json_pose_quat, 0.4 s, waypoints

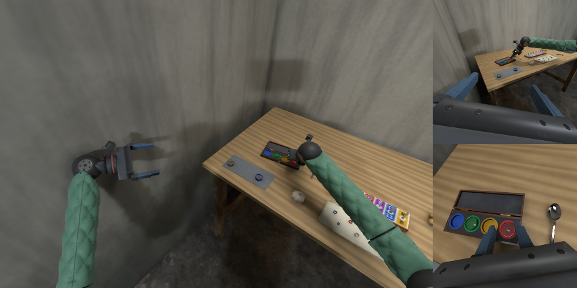R 896 -359 49, 63 -9 -77, -13 -99 0, 39. L 672 266 236, 44 -88 -19, -88 -38 -29, 110. Camera 146 3 765, 76 4 -65, 5 -100 0
{"right": {"position": [0.896, -0.359, 0.049], "rotation": [0.023, 0.939, -0.063, 0.336], "gripper": 0.039}, "left": {"position": [0.672, 0.266, 0.236], "rotation": [0.251, 0.589, -0.499, 0.583], "gripper": 0.110}}

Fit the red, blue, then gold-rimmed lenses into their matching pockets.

{"right": {"position": [0.821, -0.217, 0.071], "rotation": [-0.009, 0.942, 0.018, 0.334]}, "left": {"rotation": [0.251, 0.589, -0.499, 0.584]}}
